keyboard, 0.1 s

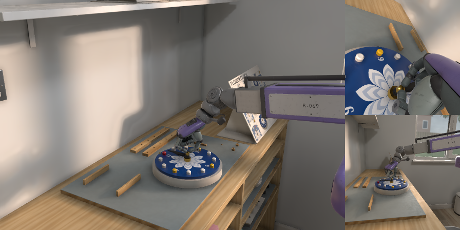R 59 568 1152, 0 100 0, -98 0 -20, 0, tips 18 36 103, 20 58 103, 7 32 72, -8 29 66, -17 31 58. Base. Camera 650, 0 34 94, 100 -1 0

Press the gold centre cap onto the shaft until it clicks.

> r3
